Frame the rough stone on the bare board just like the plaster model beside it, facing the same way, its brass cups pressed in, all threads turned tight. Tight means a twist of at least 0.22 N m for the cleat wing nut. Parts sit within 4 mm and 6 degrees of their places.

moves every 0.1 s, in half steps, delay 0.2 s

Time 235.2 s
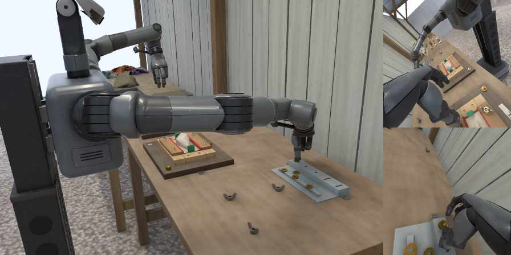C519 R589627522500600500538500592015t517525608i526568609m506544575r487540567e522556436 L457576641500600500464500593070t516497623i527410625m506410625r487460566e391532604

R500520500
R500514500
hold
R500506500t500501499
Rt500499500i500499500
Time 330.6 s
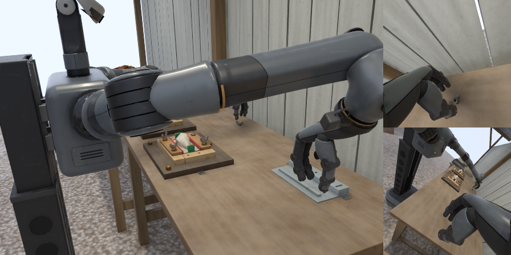C519 R555576390500600500464500593032t517522624i526570624m506571625r487540567e481531373 L553623646499600500440499420045t517484624i526423625m506422625r487460566e454560594

hold
hold
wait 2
L500500503
hold
L500500500
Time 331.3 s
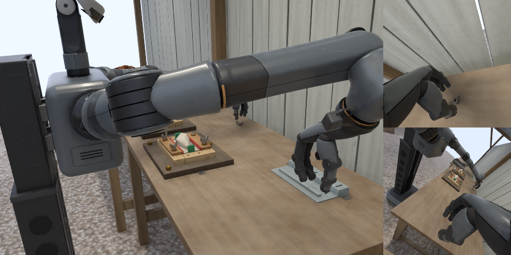C519 R554576389500600500464500593032t517522624i526570624m506571625r487540567e481531373 L553623646499600500440499420045t517484624i526423625m506422625r487460566e454561594

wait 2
L500502500t500496500i500503500m500503500
L500506500t500494500i500505500m500505500
L500516500m500505500
L499524502503498500500t500495500i500505500m500505500
L499530502t500496500i500505500m500505500
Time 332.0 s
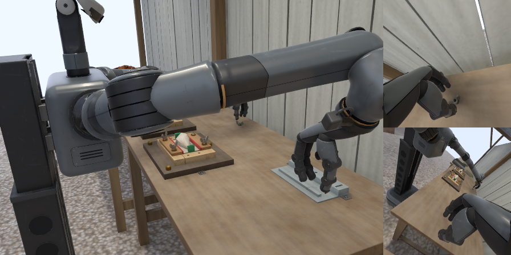C519 R554576389500600500464500593032t517522624i526570624m506571625r487540567e481531373 L553624646499600500440499420037t517480624i526426625m506426625r487460566e455562594

L500530500500500500500t500496500i500505500m500505500
L500526500t500496500i500505500m500505500
L500520500t500496500i500505500m500505500
L500512500t500496500i500505500m500505500
L500506500t500496500i500505500m500505500
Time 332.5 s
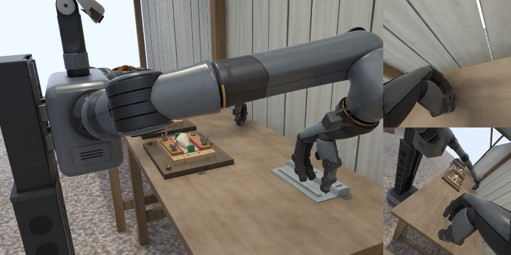C519 R555576389500600500464500593032t517522624i526570624m506571625r487540567e481531373 L553632646499600500441499420023t517474624i525434625m506434625r487460566e456565592

Lt500495500i500505500m500505500
Lt500495500i500505500m500505500
R502500501 Lt500494500i500505500m500505500
Lt500496500i499505500m500506500
L499504502t501495498i500501499m500502499
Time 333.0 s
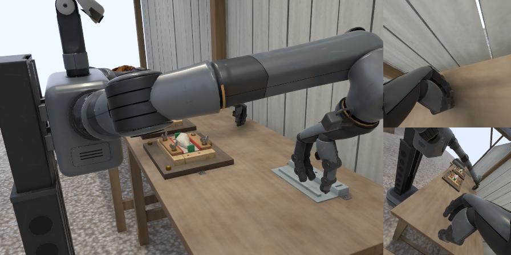C519 R554576389500600500464500593032t517522624i526570624m506571625r487540567e481531373 L553633646499600500441500420012t516469624i525441625m506441625r487460566e457566591

L499504502t501490497i500503499m500503498r500500498
L499502502t502485495i500505498m500505497r500500497
L499496502t502485496m500506497r500500497
L495486496500502500500t501485496i499507498m500507497r500500497
L489474488500506500500t501486496i499507497r500500497
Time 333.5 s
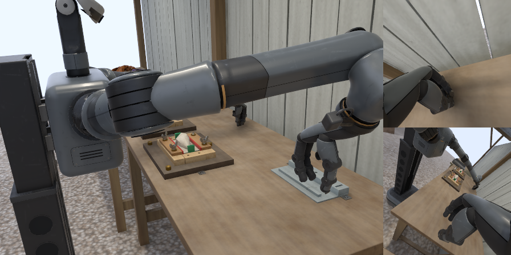C519 R555576389500600500464500593032t517522624i526570624m506571625r487540567e481531373 L553633646499600500441499420008t517467623i524442625m506442625r487459564e456566592

L478468474500516500500r500500497
L464468459500524500500m500508496r500500497e427458551
L450472448498532499500e415458552
L443476440497536500500r500499497
L442476436499538502500
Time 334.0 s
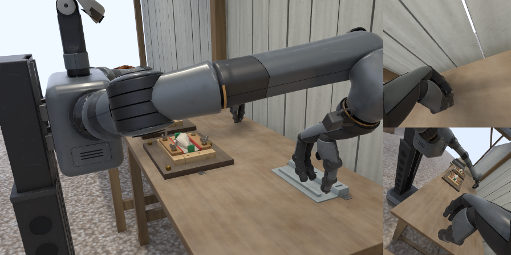C519 R555576389500600500464500593032t517522624i526570624m506571625r487540567e481531373 L547626639499600501430500429007t516467624i524443624m506442625r487459560e440557603

L443476434500538500500
L443478434497540500500r500499499
L443478434497540500500
L444478435499538502500
L444478435499538502500
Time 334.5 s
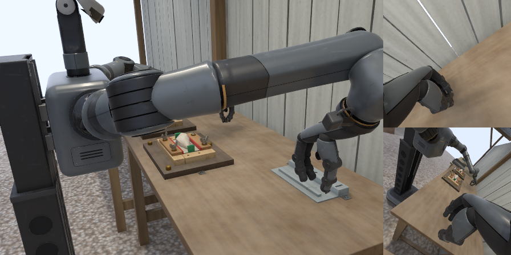C519 R555576389500600500464500593032t517522624i526570624m506571625r487540567e481531373 L531619621500600501409500458007t516467624i524443624m506442625r487458557e418549609

L442478436497538500500
L442478436499540502500
L443478437499540502500
L444478435497538500500
L444478435499538502500
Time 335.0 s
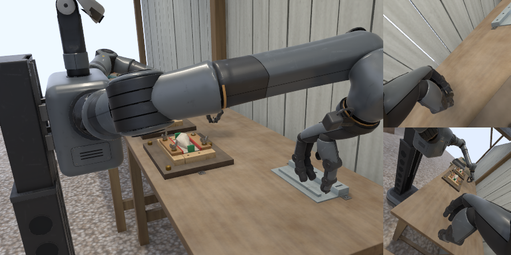C519 R555576389500600500464500593032t517522624i526570624m506571625r487540567e481531373 L515613604500600501400500493007t516467624i524443624m506442625r486458557e403540609

L444478435499538502500
L445480438499538502500
L449484442499536502500
L459498453499528502500
L473510467499520502500
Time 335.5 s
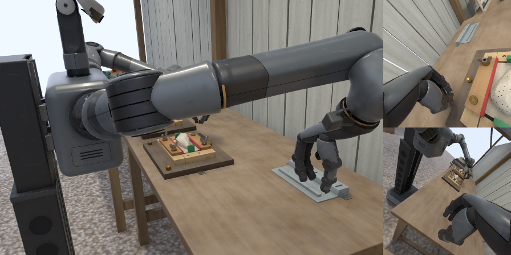C519 R555576389500600500464500593032t517522624i526570624m506571625r487540567e481531373 L500607586500600501404499528007t516467624i524443624m506442625r486458557e391533605

L486522483497512500500t503486496
L495526493
L498520499
L500508500
L500502500
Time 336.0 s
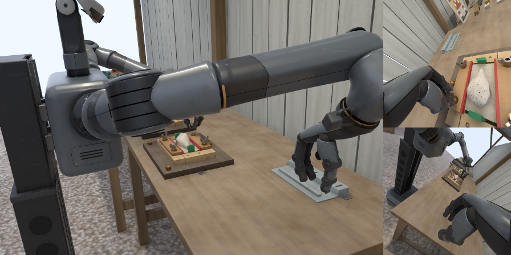C519 R555576389500600500464500593032t517522624i526570624m506571625r487540567e481531373 L494612580499600500409500540007t516467624i524443624m506443625r486458557e390533605

hold
hold
L500502500
L500502500501500498500
L501504498
L501506498503500497500
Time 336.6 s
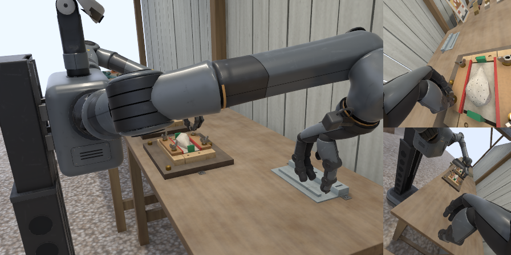C519 R555576389500600500464500593032t517522624i526570624m506571625r487540567e481531373 L495613580500600500409500540007t516467624i524443624m506443625r486458557e390533605

L501510498
L500512500
L500510500
L500508500
L500506500
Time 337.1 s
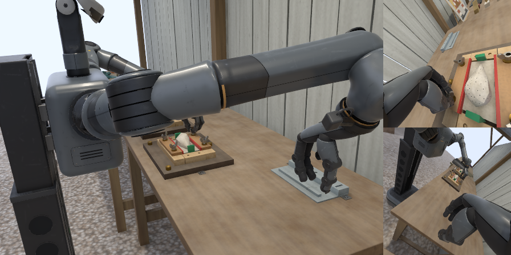C519 R555576389500600500464500593032t517522624i526570624m506571625r487540567e481531373 L495615580501600501409501540007t516467624i524443624m506443625r486458557e391534605

L500504500
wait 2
Lt502490497i500504499m500505498
L499502502t501496499i500501499m500502499
Lt500501500i500499500m500499500
Lt500501500i500499500m500499500
L500500500t500502500i500498500m500498500
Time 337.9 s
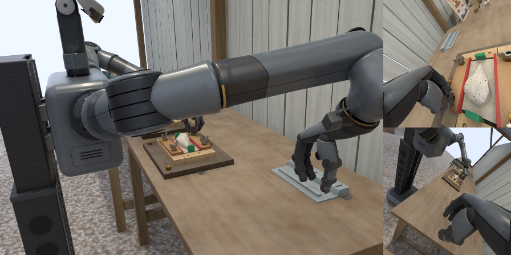C519 R555576389500600500464500593032t517522624i526570624m506571625r487540567e481531373 L495616580501600501409501540010t516469624i525441624m506441625r486458557e391534605

Lt500502500i500498500m500498500
L500498500t500505500i501494500m500493500r500501502
L500496500t500508500i501490500m500489500r500501505
L500494500m500491500r500501505
Lr500501506
L500500500503500500500t500501500r500501505
L500500500
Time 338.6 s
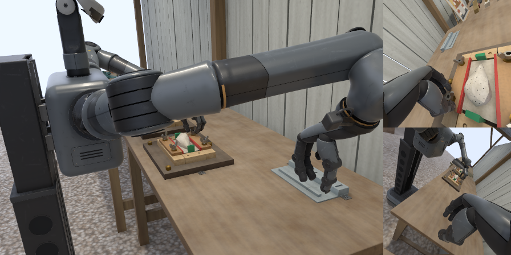C519 R555576389500600500464500593032t517522624i526570624m506571625r487540567e481531373 L495615580501600501408501540029t516477624i526431624m506430625r487459561e391534605

L498500499500500500500r500500502
hold
Lt501500500i500499500r500500501
Lt515493500i501489501m500495501r500500502
Lt540476493i504463497m500474504r500501516
Lt550456478i505447486m500452499r499475546
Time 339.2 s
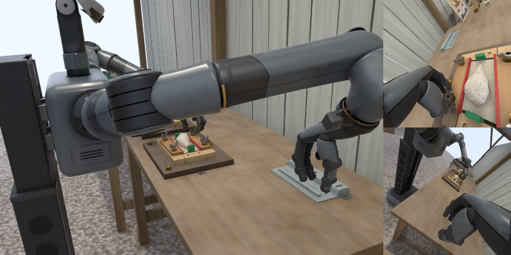C519 R555576389500600500464500593032t517522624i526570624m506571625r487540567e481531373 L495615580501600502408501540031t517477624i526429624m506429625r487460567e391534605

Lt535443462i506445473m500439485r494424545
L500500500t501442457i504467479m500452479r492404515
Lt485461471i502487490r493423482
Lt491486490i501494494m500489491r497474486
Lt495499501i500500501m500502501r499495495
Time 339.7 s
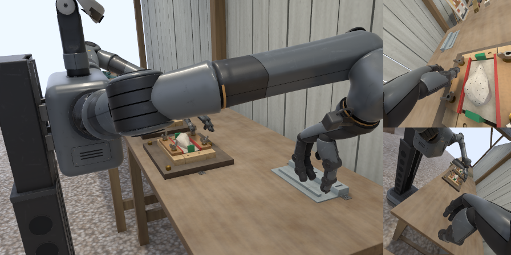C519 R555576389500600500464500593032t517522624i526570624m506571625r487540567e481531373 L495615580501600502408501540030t569407580i533362602m506358612r480376614e391534605

Lt496508510i499507507m500548519r503526515
Lt489514515i498521517m500595498r507576509
Lt480519515i497524517m500592458r508596470
Lt481515509i498516510m500553444r505567444
Lt486506501i499511505m500517461r501522450
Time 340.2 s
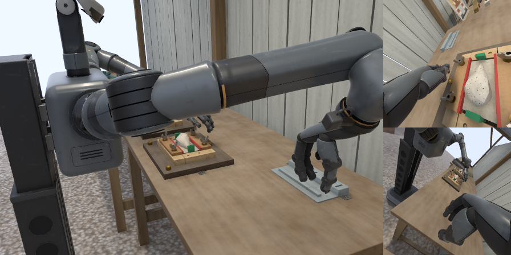C519 R555576389500600500464500593032t517522624i526570624m506571625r487540567e481531373 L495615580501600502408501540000t554410588i531374612m506431618r484419619e391534605

Lt494505502m500502487
Lt497503502m500500493r500499493
Lm500499495
L500498500i500501501r500500499
L499494502t500500499
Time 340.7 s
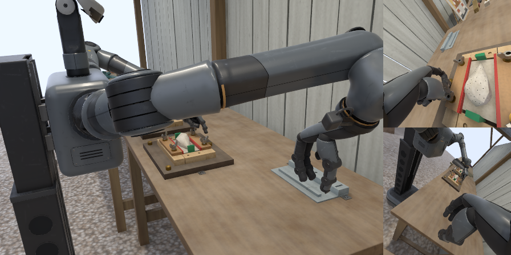C519 R555576389500600500464500593032t517522624i526570624m506571625r487540567e481531373 L495615580501600502408501540000t536422595i530389620m506460567r487462560e391534605

L495486503500500503500t500500499
L486478507501496506500
L472468515502492510500
L458464525506490515500
L449470530505488519500
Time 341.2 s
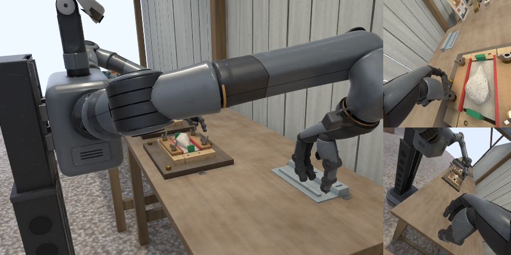C519 R555576389500600499464500593032t517522624i526570624m506571625r487540567e481531373 L493611581498600502408498538000t535423594i530390621m506459565r487462560e387531603

L446480533503486521500
L456496528504488517500
L466512522504492514500
L480524512502496510500
L492526506
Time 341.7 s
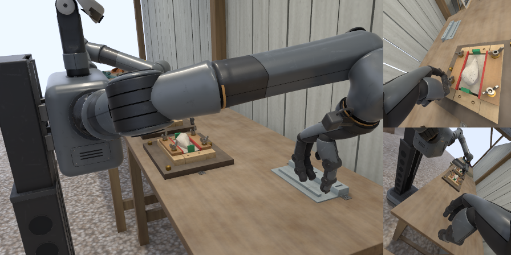C519 R555576389500600500464500593032t517522624i526570624m506571625r487540567e481531373 L479606589482598506406481528000t535423594i530390621m506459565r487462560e380527599

L499522502
L500518500
L500512500
hold
hold
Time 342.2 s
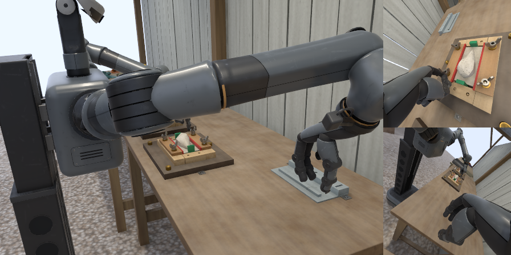C519 R555576389500600500464500593032t517522624i526570624m506571625r487540567e481531373 L477612590479598506406478527000t535423594i530390621m506459565r487462560e382527599

hold
L506500505500498500500
L515500510
L524500512
L530500507
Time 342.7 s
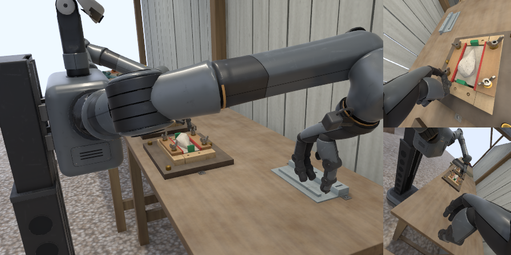C519 R554576389500600500464500593032t517522624i526570624m506571625r487540567e481531373 L479612591479598506406478526000t535423594i530390621m506459565r487462560e383528600

L535500493
L533498476500500500500
L519500461
L499500455
L475500461i500497498
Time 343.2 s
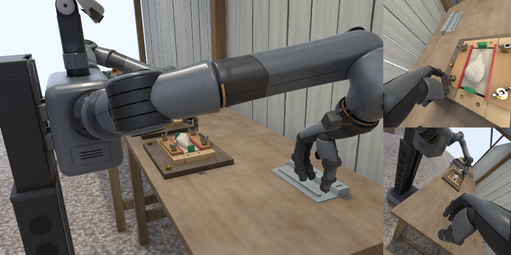C519 R555576390500600499464500593032t517522624i526570624m506571625r487540567e481531373 L486613588479598506406478526000t535423594i529392622m506459565r487462560e390532604

L460500477i500497498
L456502500
L461502522
L476500538i500504502
L497500547
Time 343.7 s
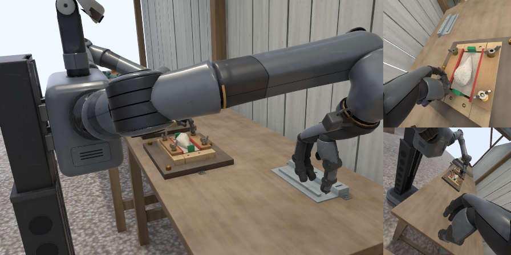C519 R554576389500600500464500593032t517522624i526570624m506571625r487540567e481531373 L478613585479598506406478526000t535423594i530385618m506459565r487462560e382528600

L521500546i499506503
L540502533
L548500508
L543500483i500498499
L525500464
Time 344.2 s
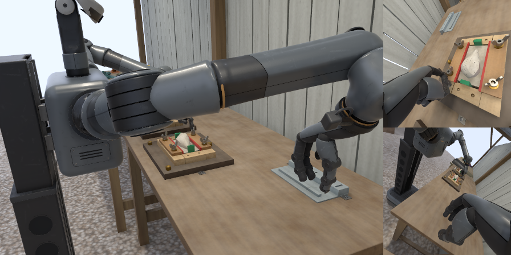C519 R555576390500600499464500593032t517522624i526570624m506571625r487540567e481531373 L483613592479598505406478526000t535423594i529393622m506459565r487462560e387530603

L504500454i500496498
L482500459
L465500471i500497499
L457500493
L457500514i500500501
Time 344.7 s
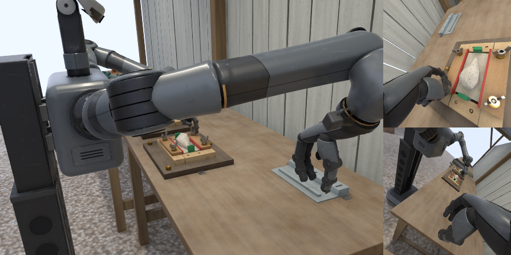C519 R555576389500600499464500593032t517522624i526570624m506571625r487540567e481531373 L483613583479598506406478525000t535423594i530388619m506459565r487462560e387530603

L470502533i500502501
L490502544
L514502546i499507503
L535502545
L546502520i500503501
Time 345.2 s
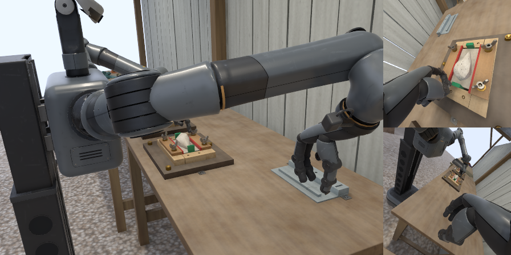C519 R554576389500600500464500593032t517522624i526570624m506571625r487540567e481531373 L478613590479598506406479527000t535423594i530389620m506459565r487462560e383528600

L546500492
L531498469
L513498456i500497499
L489500457i500496499
L471502466i501495498
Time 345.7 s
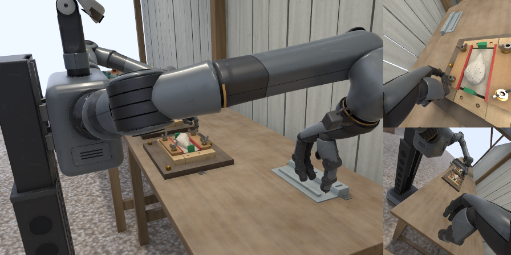C519 R555576389500600499464500593032t517522624i526570624m506571625r487540567e481531373 L486613587479598506406478526000t535423594i529394622m506459565r487462560e390532604

L459502484
L455500504i500499499
L465500526i500502501
L481500541i500503501
L506502546
